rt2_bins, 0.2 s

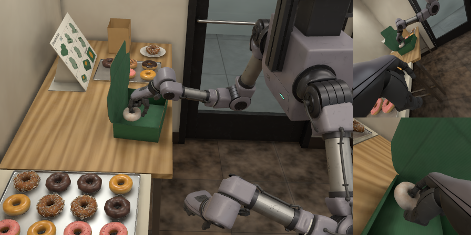R 495 -398 944, 6 -2 -100, 91 -40 7, 15, tips 15 25 124, 22 67 126, 5 44 67, -12 42 59, -27 39 54. L 361 261 1004, 3 -17 -99, -16 97 -17, 30, tips 15 -16 124, 23 -77 126, 5 -44 74, -11 -40 66, -27 -37 60. Base. Camera 611 1038 1922, -16 -81 -57, -99 16 5

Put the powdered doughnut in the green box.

0 141 126 105 128 128 128 254 128 128 128 128 128 128 128 128 128 128 128 128 128 128 128 128 128 128 128 128 128 177 128 128 128 128 128 128 128 128 128 128 128 128 128 128 128 128 128 128
